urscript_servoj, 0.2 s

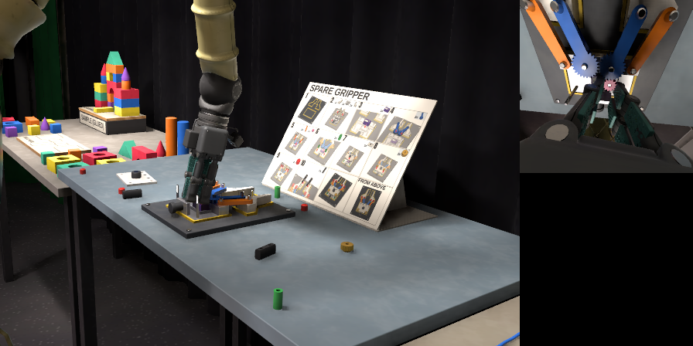R joints 141 7 12 124 -15 -31 39, 547 -149 60, -22 7 -97, -31 -95 0, 18. Torso joints 616. Base. Camera -122 -1125 408, 63 73 -25, 76 -65 2
servoj([2.4537, 0.1241, 0.2053, 2.1695, -0.2672, -0.5343, 0.6728])
rq_move(213)
set_torso([0.616])
set_base([0.000, 0.000, 0.0000])

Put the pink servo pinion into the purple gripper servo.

rq_move(190)
set_base([0.000, 0.000, -0.0002])
